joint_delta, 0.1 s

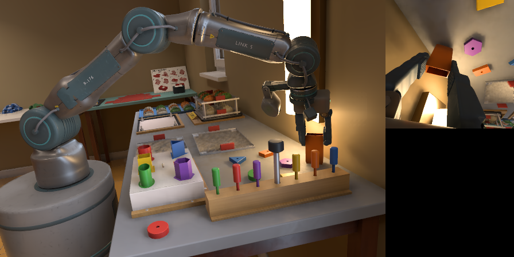R joints 29 51 60 21 64 -82, 709 -288 70, 24 24 -94, -69 72 0, 44. Torso joints 106. Base. Camera 197 -886 336, 28 92 -26, 94 -32 -11

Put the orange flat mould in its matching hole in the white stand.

R500495507502494497494
